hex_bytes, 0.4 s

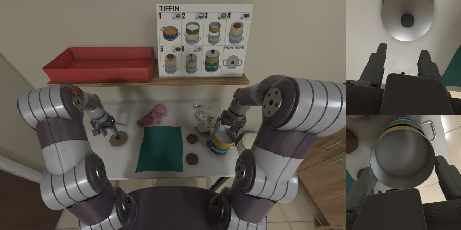R 270 538 372, 1 100 0, 98 -1 -21, 94. L -343 593 397, 0 100 -1, 100 0 0, 50. Base. Head 0 48. Camera 708, 0 74 67, 100 0 0

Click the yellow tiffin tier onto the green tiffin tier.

7FD80282280080080000080080080080080080077B800800800800800
